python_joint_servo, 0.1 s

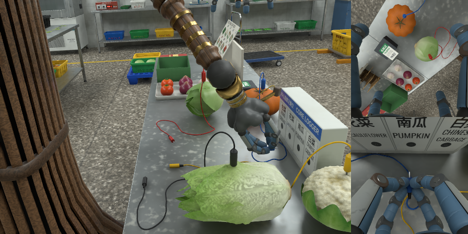R joints -63 90 132 106 -32 -37 51, 697 -39 74, 52 4 -85, -55 -75 -37, 13, tips 0 -15 177, 14 0 176, 3 18 177, -17 -3 177. L joints 62 97 -80 102 99 -98 130, 665 385 456, 0 0 -100, 0 -100 0, 195, tips 0 110 179, 110 0 179, 0 -110 179, -110 0 179. Torso joints 442. Camera 478 -913 571, -7 91 -41, 100 5 -5
right.servo_j([-1.108, 1.573, 2.309, 1.848, -0.566, -0.649, 0.883])
right.gripper.move(0.013)
right.move_thumb(0.000, -0.015, 0.177)
right.move_index(0.014, 0.000, 0.176)
right.move_middle(0.003, 0.018, 0.177)
right.move_ring(-0.017, -0.003, 0.177)
left.servo_j([1.088, 1.691, -1.404, 1.773, 1.721, -1.708, 2.276])
left.gripper.move(0.195)
left.move_thumb(0.000, 0.110, 0.179)
left.move_index(0.110, 0.000, 0.179)
left.move_middle(0.000, -0.110, 0.179)
left.move_ring(-0.110, 0.000, 0.179)
torso.move(0.442)

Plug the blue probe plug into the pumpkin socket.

right.servo_j([-1.073, 1.568, 2.308, 1.798, -0.593, -0.631, 0.889])
right.gripper.move(0.009)
right.move_index(0.013, 0.000, 0.176)
right.move_middle(0.000, 0.014, 0.175)
right.move_ring(-0.013, 0.000, 0.175)
left.servo_j([1.089, 1.688, -1.405, 1.775, 1.719, -1.707, 2.277])
torso.move(0.443)
